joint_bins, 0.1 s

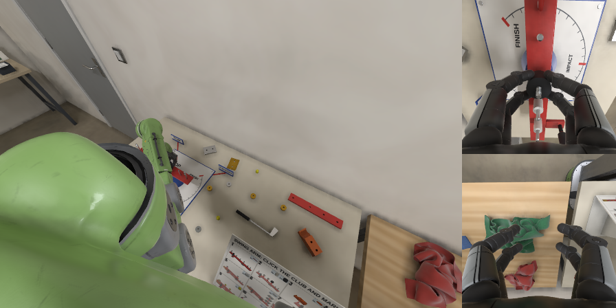R joints 85 -38 93 56 122 145 -53, 111 -549 243, 0 0 -100, 0 100 0, 60, tips 18 -38 146, 18 38 146, -18 38 146, -18 -38 146. L joints 54 -7 60 48 45 -127 -10, 345 555 152, 0 0 -100, -100 2 0, 14, tips 19 14 145, 18 -15 145, -18 -15 145, -18 15 145. Torso joints 828. Base. Camera 96 39 868, 52 31 -79, 51 -86 0

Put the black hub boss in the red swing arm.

128 128 128 128 128 128 128 121 128 128 128 128 128 128 128 128 128 128 128 128 128 128 127 128 127 130 127 0 128 128 128 128 128 128 128 128 128 128 128 128 128 128 128 128
